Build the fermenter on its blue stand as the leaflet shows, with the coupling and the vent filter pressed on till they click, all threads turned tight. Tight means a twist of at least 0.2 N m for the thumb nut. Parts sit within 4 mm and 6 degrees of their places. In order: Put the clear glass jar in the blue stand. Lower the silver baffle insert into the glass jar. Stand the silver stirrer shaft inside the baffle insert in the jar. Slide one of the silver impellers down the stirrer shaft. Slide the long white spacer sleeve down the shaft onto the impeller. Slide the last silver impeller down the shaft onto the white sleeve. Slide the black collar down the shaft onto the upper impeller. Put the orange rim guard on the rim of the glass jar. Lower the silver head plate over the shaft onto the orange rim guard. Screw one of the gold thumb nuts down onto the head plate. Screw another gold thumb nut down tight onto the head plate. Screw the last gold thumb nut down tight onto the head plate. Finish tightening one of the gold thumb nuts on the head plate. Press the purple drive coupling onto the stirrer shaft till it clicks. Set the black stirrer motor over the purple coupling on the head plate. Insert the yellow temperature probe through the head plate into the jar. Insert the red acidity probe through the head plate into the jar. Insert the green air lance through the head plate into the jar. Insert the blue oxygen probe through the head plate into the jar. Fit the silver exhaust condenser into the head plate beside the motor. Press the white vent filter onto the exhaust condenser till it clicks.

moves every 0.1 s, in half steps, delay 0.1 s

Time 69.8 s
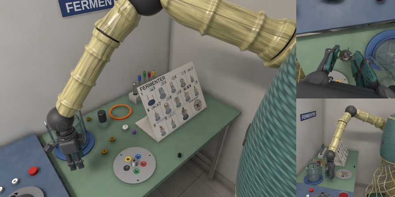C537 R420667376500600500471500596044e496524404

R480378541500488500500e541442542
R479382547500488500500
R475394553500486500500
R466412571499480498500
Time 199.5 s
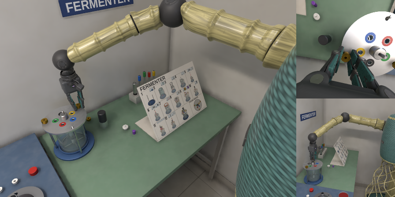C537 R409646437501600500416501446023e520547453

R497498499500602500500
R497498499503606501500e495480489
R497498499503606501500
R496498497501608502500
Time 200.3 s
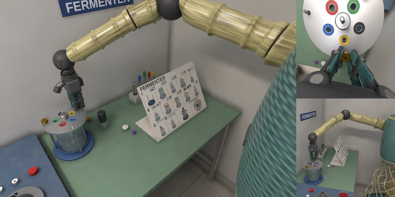C537 R409646437501600499444501583022e518539448

R495498498503606501500
R496498500503608501500e489476479
R496496500501608502500
R494496501501608502500
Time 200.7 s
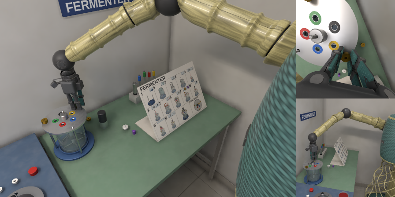C537 R409646437502600499510501600022e516534444

R494496501503608501500e486474471
R494496501503606501500
R494496501503606501500
R494496501503608501500e487472466
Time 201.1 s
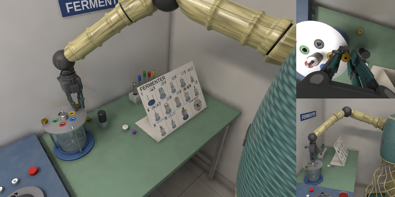C537 R409646437502600499584499555022e513529438

R494496501503608501500
R496494500503606501500e484474463
R496494500503606501500
R496494500503608501500e483474457
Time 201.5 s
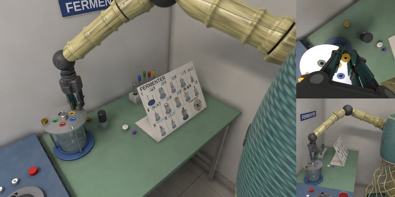C537 R409647437501600498598499479022e510524432

R496494500504608500500
R496494500504606500500e481480454
R496494500503606501500
R496494500501604502500
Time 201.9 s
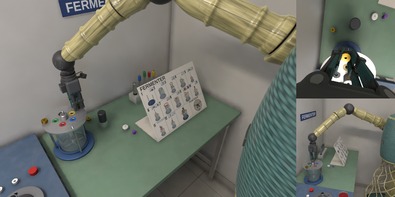C537 R409647437501600499561499421022e506520423

R496492500503586501500
R496492500503562501515
R496492500503534501500
R497492499
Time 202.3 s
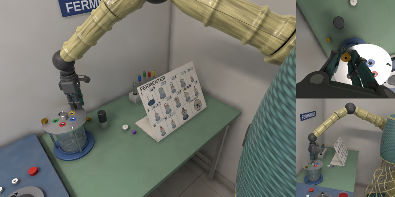C537 R409646437501600499500499400034e503518415

hold
R502502499500492500500
R500502500500456500500
R500500500500418500500
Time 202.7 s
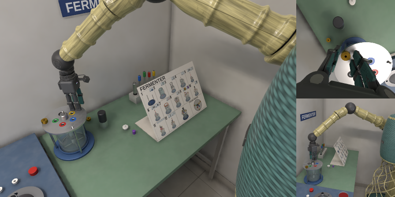C537 R409646437501600500504500400037e502517414

R500498500500398500500
R501500502499394498500e522514547
R500500500499396498500
R500500500499396498500
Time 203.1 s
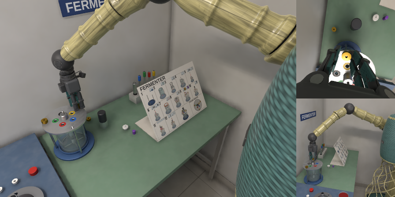C537 R409646437501600500571499429037e506519421

R500500500498394501500e519518542
R502500499498394501500
R503500501500396500500e518520540
R500500500500396500500
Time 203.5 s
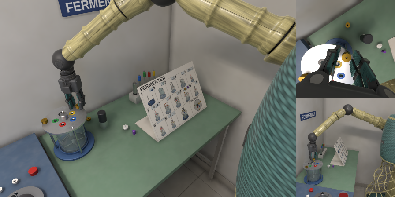C537 R409646437501600500600499501037e509523430

R499500498499396498500
R500500500499394498500e514528533
R499502498500394500500
R501502502498394501500e516526532
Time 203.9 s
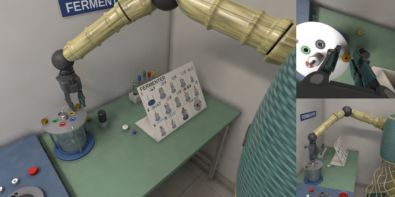C537 R409646437501600500570499571037e512528437

R501500497497394499500
R502500499500396500500e511526526
R499500498500396500500
R502502499500394500500e512526523
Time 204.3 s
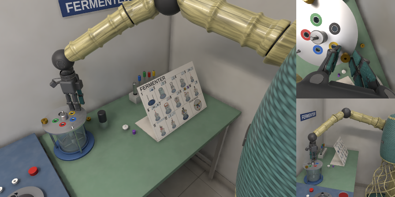C537 R409646437501600500499500600037e515533443

R500500500500396500500
R500500500500394500500e512522519
R500500500499396498500
R500500500499396498500e511526517
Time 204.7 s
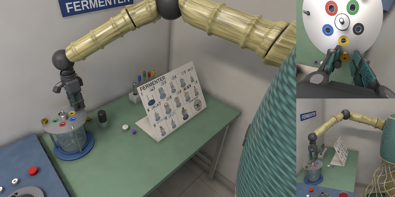C537 R409646437501600500428501570037e517538447

R499500498500396500500
R502502499498394501500
R502498499498394501500e507520514
R500498500500398500500
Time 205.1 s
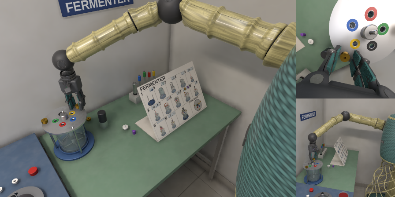C537 R409646437501600500400501499037e519543450

R499500498500416500500e504516507
R499500498500440500500
R502500499500466500500
hold
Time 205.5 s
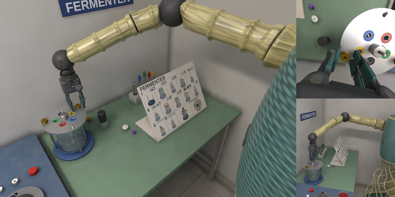C537 R409646437501600500414501449037e520546452

hold
R500500500500502500462
hold
R500500500500500500500
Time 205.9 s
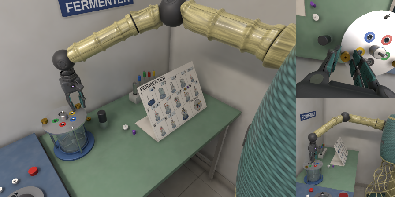C537 R409646437501600500417500445029e520546452

hold
hold
hold
R497498499500544500500e496500497
R497498499500586500500
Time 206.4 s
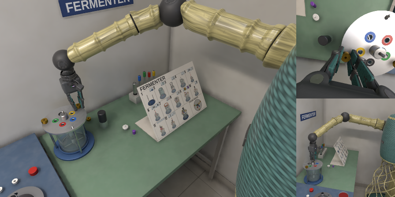C537 R409646437501600500417500445022e520546452

R497498499500602500500
R497498499502606499500e494480487
R497498499502606499500
R497498499503608501500
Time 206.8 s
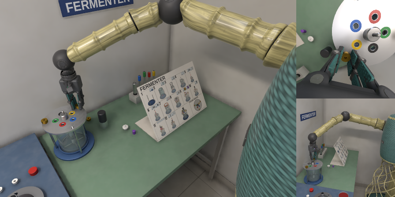C537 R409646437501600499401501511022e519543451

R496498497503606501500e492478484
R495498498501606502500
R495498498501606502500
R496498500501608502500e488476481
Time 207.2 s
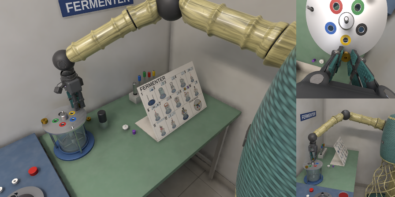C537 R409646437501600499437501578022e518539448

R495496498501612502500
R496496500503612501500e486474476
R496496500503610501500
R494496501503612501500
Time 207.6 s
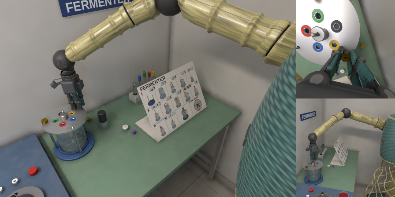C537 R409646437502600499513501599022e515534443

R494496501503612501500e487472471
R494496501503612501500
R494496501503610501500e486472467
R494496501504612500500
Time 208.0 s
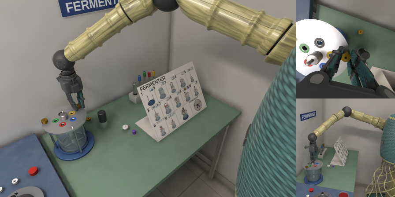C537 R409646437501600498581500558022e513529438

R494496501504612500500e484472459
R496494500504612500500
R496494500503612501500
R496494500503612501500e482476455
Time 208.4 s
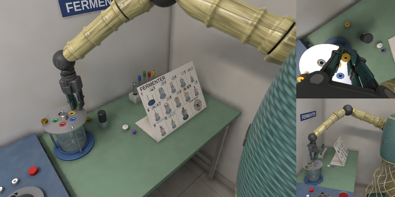C537 R409647437501600499598499480022e509523430

R496494500502612499500
R496494500502612499500
R496494500502592499500e483486457
R496494500503564501500
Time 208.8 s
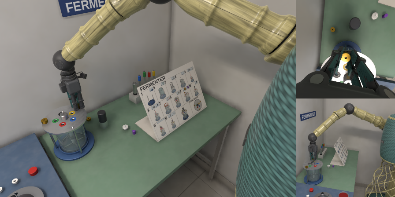C537 R409647437501600499553498415022e505519421

R496494500503546501500
R496492500503540501500
R496492500503540501500e494494483
R499500498500490500500e503502505
